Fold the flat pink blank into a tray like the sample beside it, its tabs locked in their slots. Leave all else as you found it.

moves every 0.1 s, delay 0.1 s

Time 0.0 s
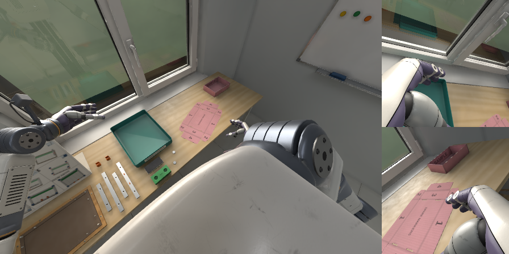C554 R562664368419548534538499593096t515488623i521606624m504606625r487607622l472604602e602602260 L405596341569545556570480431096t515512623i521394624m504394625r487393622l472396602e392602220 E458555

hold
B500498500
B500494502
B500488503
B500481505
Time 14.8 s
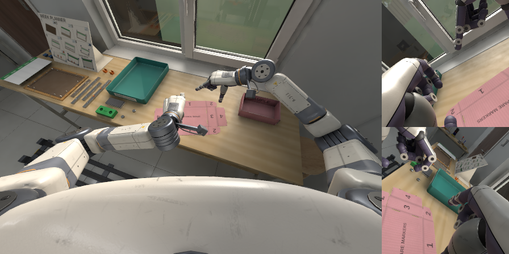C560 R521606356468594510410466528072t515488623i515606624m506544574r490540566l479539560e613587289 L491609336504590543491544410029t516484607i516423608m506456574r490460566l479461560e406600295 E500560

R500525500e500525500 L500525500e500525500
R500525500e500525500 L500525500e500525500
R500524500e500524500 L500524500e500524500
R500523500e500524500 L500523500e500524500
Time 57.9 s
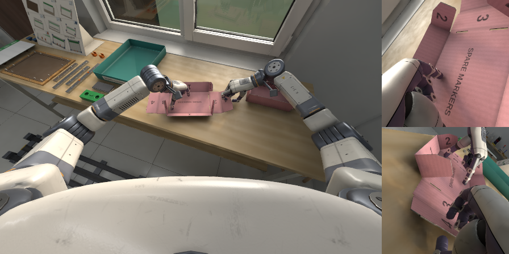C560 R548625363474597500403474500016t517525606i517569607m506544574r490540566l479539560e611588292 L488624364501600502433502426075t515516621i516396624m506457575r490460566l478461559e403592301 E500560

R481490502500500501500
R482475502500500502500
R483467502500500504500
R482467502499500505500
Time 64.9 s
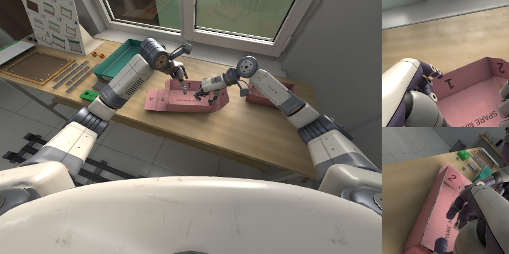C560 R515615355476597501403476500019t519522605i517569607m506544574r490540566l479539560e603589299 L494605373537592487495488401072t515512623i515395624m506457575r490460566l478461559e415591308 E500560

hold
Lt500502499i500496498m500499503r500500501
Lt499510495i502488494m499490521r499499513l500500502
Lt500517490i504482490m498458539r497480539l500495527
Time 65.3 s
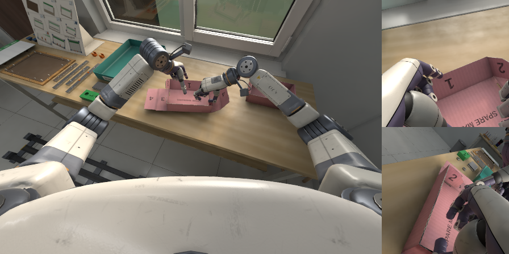C560 R515615355476597501403476500020t519521605i517569607m506544574r490540566l479539560e603589299 L494605373537592487495488401073t515513623i515394624m506456575r490460566l478461559e415591308 E500560

Lt499519487i505483489m498427532r494439546l495464545
Rt502494500 Lt504515488i504486489m499430511r497413522l487427529
Lt500508492m500457495r500432499l491421496
Rt502494501 Lt501503496m500481493l499452482
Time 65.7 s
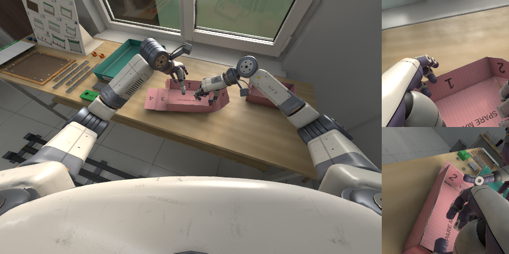C560 R515615355476597501403476500020t519521605i517569607m506544574r490540566l479539560e603589299 L494605373537592487495488401096t516533610i520374611m504389616r485404616l470426606e415591308 E500560

Rt502495500 Lt497501499m500492496r502490494l502485488
Rt502495501 Lt499500500i500500499l501494494
L499509504498500500500m500498499
Rt502495500 L497520507494501500500l500497497
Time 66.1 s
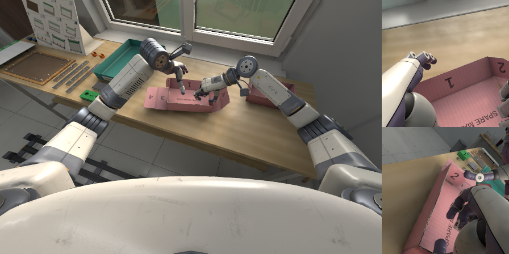C560 R515615355476597501403476500021t519520605i517569607m506544574r490540566l479539560e603589299 L494605373537592487495488401096t515536606i521370607m504370608r488370605l470378587e415591308 E500560

L496529507493502500500
L498529505
L499520499
L500507491
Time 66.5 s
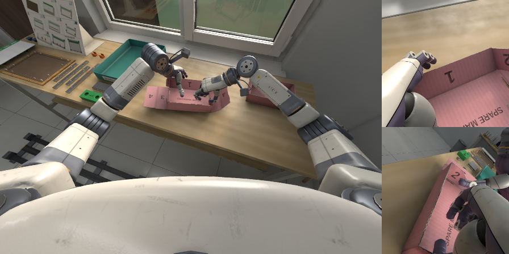C560 R515615355476597501403476500022t519520605i517569607m506544574r490540566l479539560e603589299 L493613375537591481493482402096t515536606i521370607m504370608r488369604l469375584e415593307 E500560

L501497485
L502493482
L502494482
Rt502494501 L501496482
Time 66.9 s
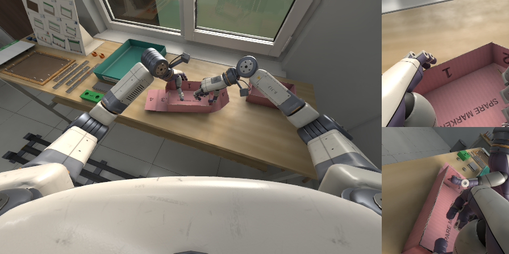C560 R515615355476597501403476500020t519521605i517569607m506544574r490540566l479539560e603589299 L493614371537591481493482402096t515536606i521370607m504369608r488369604l469375583e413595305 E500560

L502502486504498500500
Rt502494500 L504508492511495500500
Rt502494501 L506514498516493500500
L506515501517493500500e496515484
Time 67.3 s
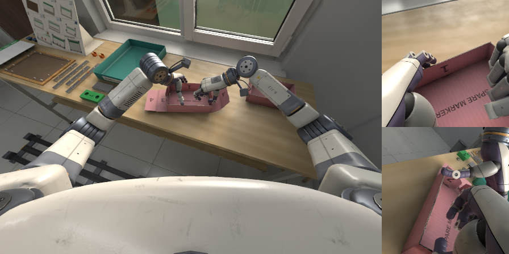C560 R515615355476597501403476500019t519522605i517569607m506544574r490540566l479539560e603589299 L494613364537592487496488401096t515536606i521370607m504369608r488369604l469375583e411597302 E500560

L505513502513494500500e497511488
L503508502508497500500
hold
hold
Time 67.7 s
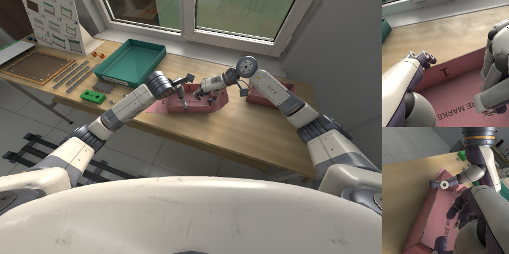C560 R515615355476597501403476500018t519523605i517569607m506544574r490540566l479539560e603589299 L495617364538593506503505400096t515537606i521370607m504369608r488369604l469375584e410601297 E500560

hold
Lr499501501
Lm500501500
Lt499499501
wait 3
Lm500501501
Lr500501500
hold
Lt498499501
hold
Lr501501501
hold
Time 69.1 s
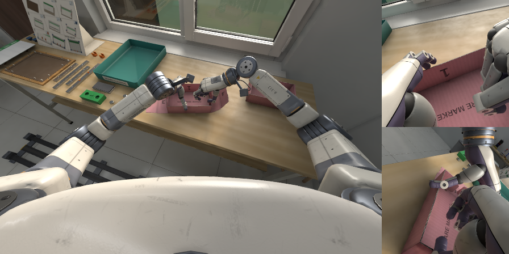C560 R515615355476597501403476500018t519523605i517569607m506544574r490540566l479539560e603589299 L495616365538592506503506400096t515537606i521370607m504370608r488369604l469375584e410601298 E500560

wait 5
Lt498498501
Lr500500501
Lt498498502
hold
Lt499496504i500503502r500504503l501502503
R504514502 Lt500495506i500505505r500502501l501504505
R506509505498499502500 Lt500495505l501504505
R507502506 Lt500499501i500504504l501504504
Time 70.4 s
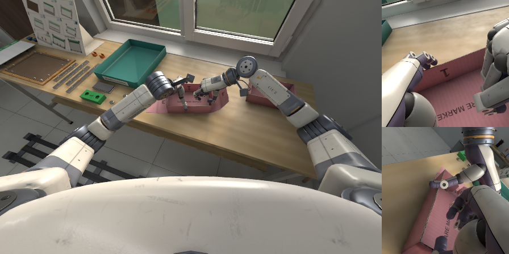C560 R515615355476597501403476499017t520524605i517569607m506544574r490540566l479539560e603589299 L495616364538592506503506400096t515536607i521373610m504370608r488370605l470378587e410601298 E500560

R507492506e500501499 L501506503t499497501i500501500
R505481509500500505500 Lt499494504i499503501m500502501
R503471516500500507500t499499500 Lt497493505
R507472522500500509500t497506500 Lt498494504
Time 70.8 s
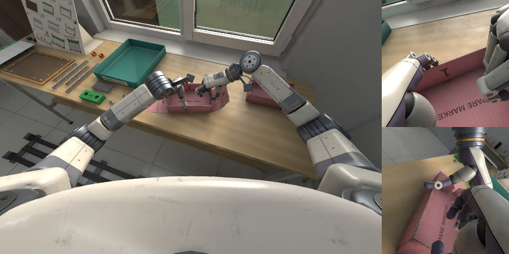C560 R517610357473596500404473499025t521516607i517569607m506544574r490540566l479539560e602589299 L495616364537592507503506400096t517536607i522375611m504371609r488370605l471381590e409601297 E500560

R513480525500500510500t497507500
R527489519500500510500t497506500
R540495510500500510500
R550499501500500510500
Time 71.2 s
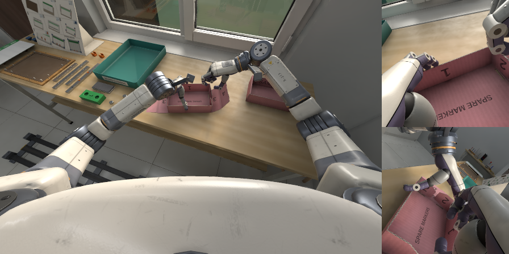C560 R521603364463593500407463499018t518523607i517569607m506544574r490540566l479539560e602587301 L495616364538592507503506400096t517536607i522375611m504371609r488370605l471381590e409601297 E500560

R554502497500500510500
R554509495499500512500 Lt499495504
R552518494499500513500
R540529495499500512500
